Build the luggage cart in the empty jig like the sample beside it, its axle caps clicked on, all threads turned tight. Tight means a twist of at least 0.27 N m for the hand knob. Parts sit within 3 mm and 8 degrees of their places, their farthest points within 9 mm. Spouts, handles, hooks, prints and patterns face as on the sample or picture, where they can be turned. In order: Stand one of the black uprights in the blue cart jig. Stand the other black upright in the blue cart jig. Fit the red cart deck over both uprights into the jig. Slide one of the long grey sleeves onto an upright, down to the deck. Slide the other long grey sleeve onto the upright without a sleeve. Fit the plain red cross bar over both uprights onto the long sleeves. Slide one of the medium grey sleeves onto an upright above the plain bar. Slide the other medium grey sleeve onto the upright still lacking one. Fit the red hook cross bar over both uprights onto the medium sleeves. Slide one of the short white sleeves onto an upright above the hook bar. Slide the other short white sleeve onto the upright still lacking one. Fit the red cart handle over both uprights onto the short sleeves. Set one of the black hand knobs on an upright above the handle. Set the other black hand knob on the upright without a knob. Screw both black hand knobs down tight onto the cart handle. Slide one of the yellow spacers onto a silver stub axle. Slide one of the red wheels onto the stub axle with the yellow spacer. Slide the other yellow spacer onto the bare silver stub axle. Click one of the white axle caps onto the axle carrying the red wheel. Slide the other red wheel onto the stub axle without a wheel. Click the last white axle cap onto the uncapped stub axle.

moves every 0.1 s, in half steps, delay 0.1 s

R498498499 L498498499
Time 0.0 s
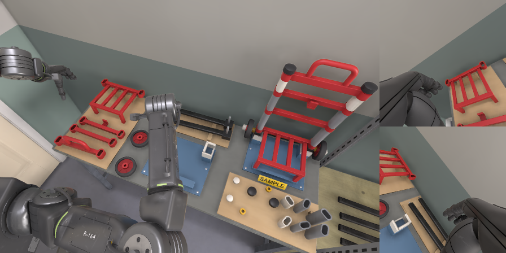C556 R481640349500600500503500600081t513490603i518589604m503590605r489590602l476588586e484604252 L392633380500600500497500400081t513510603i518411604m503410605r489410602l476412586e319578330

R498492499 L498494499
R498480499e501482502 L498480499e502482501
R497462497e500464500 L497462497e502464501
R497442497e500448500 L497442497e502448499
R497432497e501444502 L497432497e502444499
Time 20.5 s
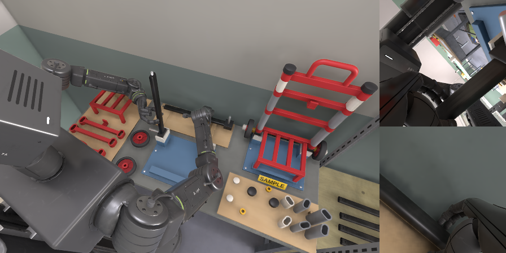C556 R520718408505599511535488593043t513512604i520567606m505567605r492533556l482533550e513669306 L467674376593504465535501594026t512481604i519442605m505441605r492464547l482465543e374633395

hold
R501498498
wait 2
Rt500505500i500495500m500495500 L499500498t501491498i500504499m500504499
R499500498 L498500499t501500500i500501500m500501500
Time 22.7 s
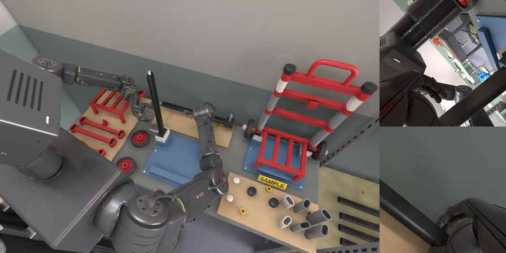C556 R519705405496599516536487592026t513519605i520557605m506557605r492533550l482533545e519668300 L459672380594505468532502595044t512490604i519433605m505432605r492466555l482466549e366629394

R504398443520500544500r500501498l500501499e553496432 L497488519495466514500
R505398439520500546500e546496430 L496488524494458516500
R505400439521500548500e539496430 L496486524492454519500
R506404436521498548500 L496488526492454519500
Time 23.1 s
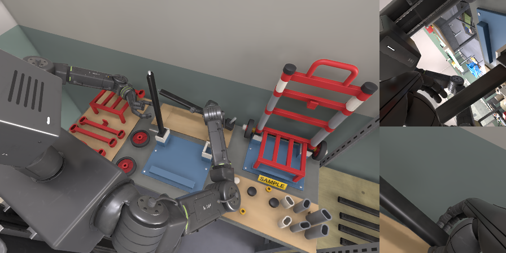C556 R519689396472592527540486591026t513518605i520556605m506557605r492534548l482534544e527668289 L459670385598512487512506599044t512490604i519433605m505432605r492466556l482467550e359627392

R508410436519498549500 L498488525491454519500
R509416433517498549500m499492497r499501499l500501499 L500490525488452518500
R511422433515498550500 L502490522488452516500
R511428431516496552500 L502492522485452514500
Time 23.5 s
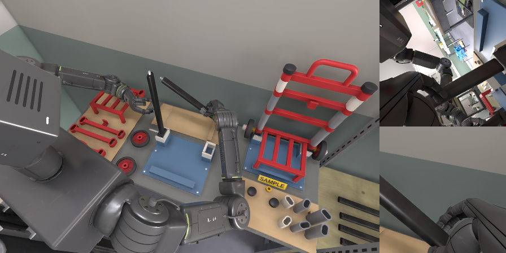C556 R520677388452581534543487590026t513518605i520556605m506557605r492535548l482535543e531667281 L459669389597521509489511599044t512490604i519433605m505432605r492466556l482467550e353626390

R513434430516496552500 L503494520483454513500
R512442429514496552500 L505496517480454511500
R515450430513496550500 L508498514477456508500
R513458430513496550500 L509500512474456505500
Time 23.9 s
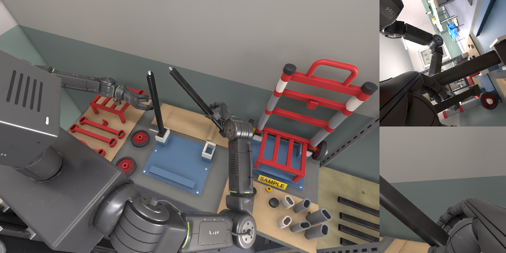C556 R521665376429559539544493590026t513518605i520556605m505557605r491535547l482535543e533667267 L460669394589531533460520589044t512490604i519433605m505432605r492466556l482467550e346626386

R513466432515498550500 L509504512471458501500
R514472434518498551500 L507508511471458499500
R514480436517498549500 L505510511469458500500
R513486439517500549500t503520495r500501500 L503512512468460498500
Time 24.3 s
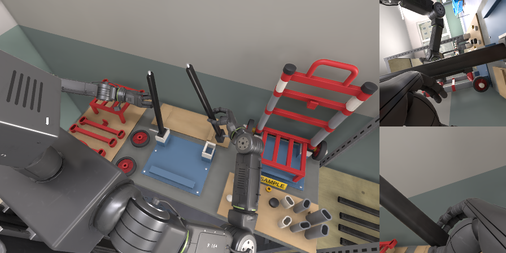C556 R522660366417537542544497590026t513518605i520556605m505557605r491535547l482535543e532669259 L461670396581537546442532575044t512490604i519433605m505432605r492466556l482467550e345630384

R512494443516500545500 L501514512468462496500
R510500450515500542500 L499514513465464495500
R508508461511500534500 L494516516465464493500
R504518470509500525500 L485516523465462493500e507660386
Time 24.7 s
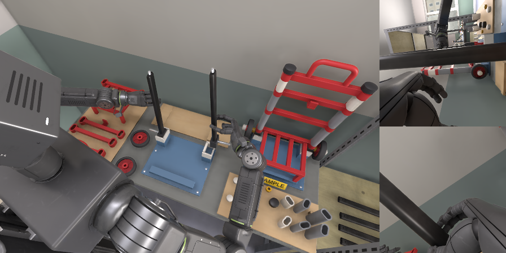C556 R524658357411510544544500590026t513519605i520556605m505557605r491536547l482535543e524675251 L462672399570547554428547552044t512490604i519433605m505432605r492466556l482467550e342651374

R503524481506500515500 L477518529465460493500e519646383
R501530487 L471520532463460493500e526624388
R500526494501500504500 L466518536463462493500e530596401
L462518537463462491500e529576414
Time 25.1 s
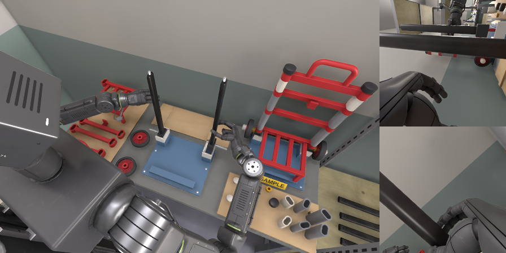C556 R525661355410503544544501590026t513519605i520556605m505557605r491536547l482535543e521678250 L458675403561555557423556530044t512490604i519433605m505432605r492466556l482467550e344667361

L454516539461464492500e526560425
L447514541461464492500e522546436
L437508543461464494500
L427502546462466496500
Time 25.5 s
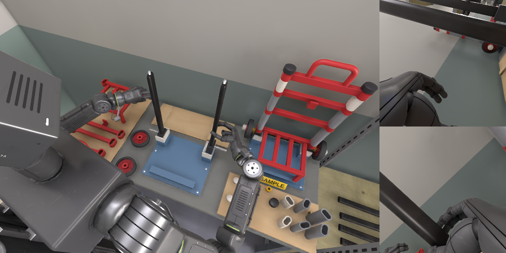C556 R525663355410503544544501590026t513519605i520556605m505557605r491536547l482535543e519678250 L449679410552566554422563498044t512490604i519433605m505432605r492466556l482467550e348679347

L416494549460466496500
L406488552460468496500
L398482554460468498500
L394476553461470500500
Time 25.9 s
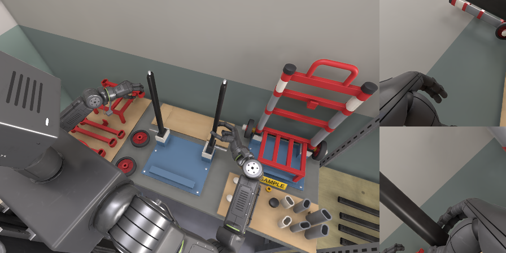C556 R525663355410503544544501590026t513519605i520556605m505557605r491536547l482535543e520678250 L437678416545576547425561474044t512490604i519433605m505432605r492466556l482467550e347679343

L399474549463472500500e475478509
L410472542469476500500
L426476534475480500500
L446482524484486500500
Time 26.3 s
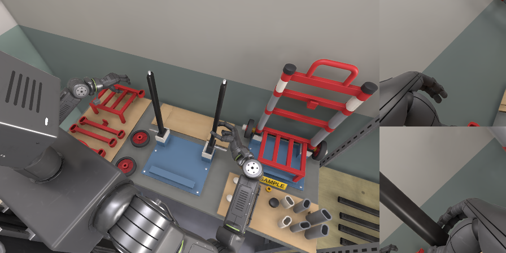C556 R525663355410503544544501590026t513519605i520556605m505557605r491536547l482535543e519678250 L420675424539585537431553450044t512490604i519433605m505432605r492466556l482467550e341674345

L465488515490490501500
hold
L492496502
hold
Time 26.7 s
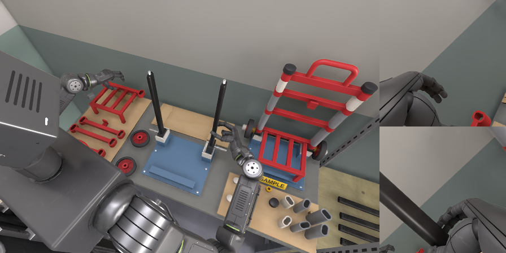C556 R525663355410503544544501590026t513519605i520556605m505557605r491536547l482535543e519678250 L415673426537586534433550445044t512490604i519433605m505432605r492466556l482467550e340673345

hold
R498504501500498500500 L499498498500500500500
R498508501500496500500
R500512500
R500510500
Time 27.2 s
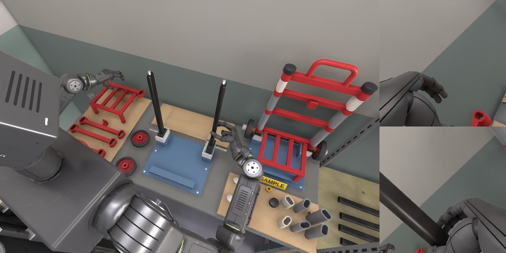C556 R524664355410503543543501590026t513519605i520556605m505557605r491536547l482535543e519678250 L415673426537587534433550445044t512490604i519433605m505432605r492466556l482467550e340673345

R499512498
R499512498
R499512498
R499510498
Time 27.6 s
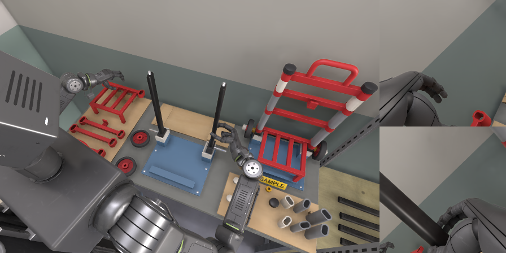C556 R525666355410503543543501590026t513519605i520556605m505557605r491536547l482535543e519679251 L415673426537587534433550445044t512490604i519433605m505432605r492466556l482467550e340673345

R499508498
R499508498
R499506498
hold
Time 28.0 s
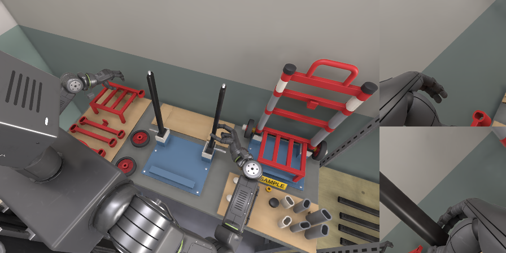C556 R525668355410503542543501591026t513519605i520556605m505557605r491536547l482535543e518679251 L415673426537587534433550445044t512490604i519433605m505432605r492466556l482467550e340673345

hold
hold
R494500502
R488504503
R485510504
